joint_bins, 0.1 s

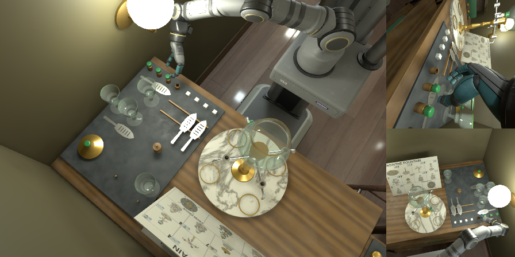R joints 58 67 -23 67 -104 -77 0, 356 -435 85, 50 -29 -82, 50 87 0, 40, tips 13 13 105, 20 66 105, 5 65 105. Torso joints 586. Base. Camera 779 0 1044, -27 -21 -94, -60 80 0

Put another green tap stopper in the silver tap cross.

128 132 129 124 129 129 129 128 128 128 128 128 128 128 128 128 128 128 128 128 128
